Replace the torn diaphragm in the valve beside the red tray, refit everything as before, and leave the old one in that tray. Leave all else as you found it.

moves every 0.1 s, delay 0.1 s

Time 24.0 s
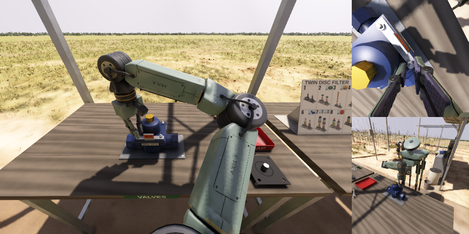C536 R462579337503600503440504420015e544545315

R490501508
R484503515
R491507509
R507509496
R521505485
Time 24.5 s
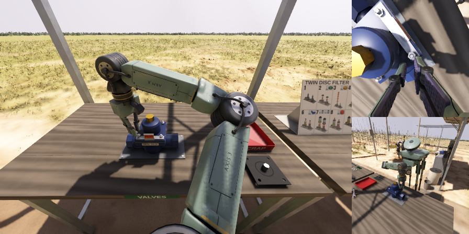C536 R459581340503600503441504420015e541546317

R526501483
R519494488
R506492497
R491493508
R480496516
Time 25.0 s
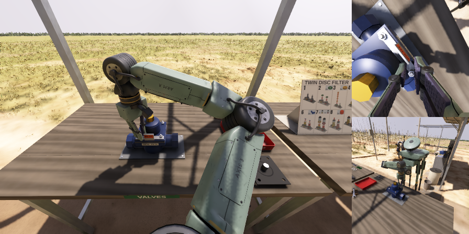C536 R465579336503600503440504420015e546546314

R476501517
R481506513e483497508
R496508503
R511507492
R522505484
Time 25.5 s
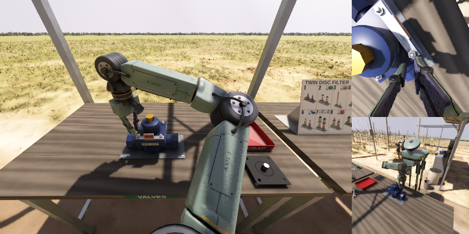C536 R459580340503600503441504420014e541545317

R526503482
R519495488
R508492496
R494494504
R486497508
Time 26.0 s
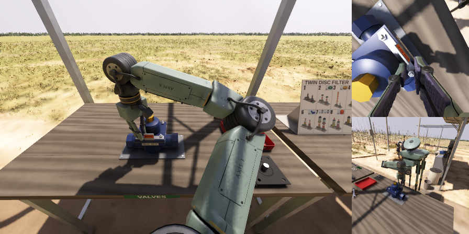C536 R465579336503600503441504420015e547545314

R488499506
hold
hold
hold
R500500500500514500504
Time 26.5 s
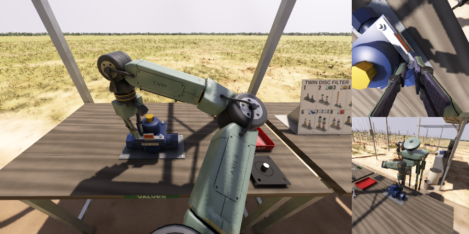C536 R462579337503600503440504420015e544545315

R500500500501528501500
R500500500501538501500e502480487
R500501500501539501500e502486490
R500505500501529501500e502499498
R500509500501517501500e502509504
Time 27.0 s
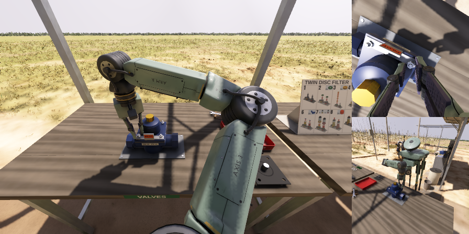C536 R462579337503600503407504464019e545539312

R500507500e501508504
hold
hold
R500500500500500500489
hold
hold
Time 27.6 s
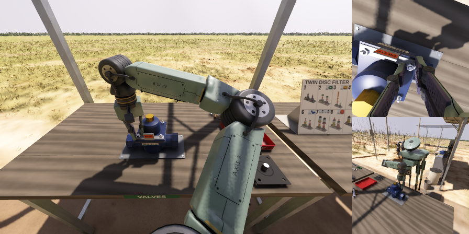C536 R462581337503600503405504469017e545541313

hold
hold
hold
R500499500500496500500
R500498500499476499500
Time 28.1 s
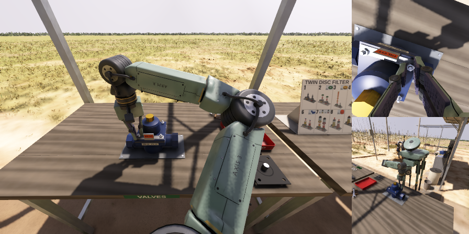C536 R462581337503600503405504468013e545541313

R500497500498457499500
R500497500499465499500
R499498500500485500500
hold
hold
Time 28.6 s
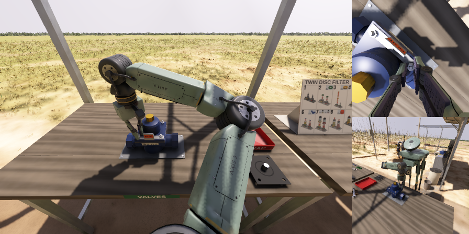C536 R462581337503600503427505432012e544547316

R497490499500506501500
R493484496500513501500
R483489488499526502500
R475501481500539502500e488474493
R476514475500547502500e491482495
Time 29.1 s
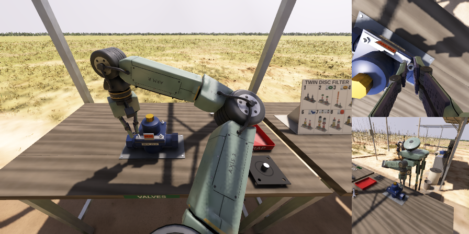C536 R456577333502600502408503461012e540540315

R482522472500550502500e496494499
R492530470499553503500e503517508
R501534471499553502500e510521507
R507538473499555502500e514523504
R510539477499555501500e514520502
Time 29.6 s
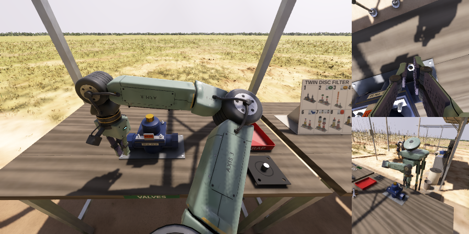C536 R453592319500600501413500549012e542544316

R508539483499552501500e511520503
R505537490500546500500e507508500
R502531495500531500500
R501524498500518500500
R501514500
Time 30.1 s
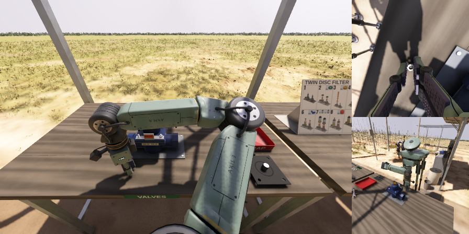C536 R455608314500600500460500592012e545548316

hold
R500501500500500500500
hold
R500501500500500500510
R500501500500500500506
hold
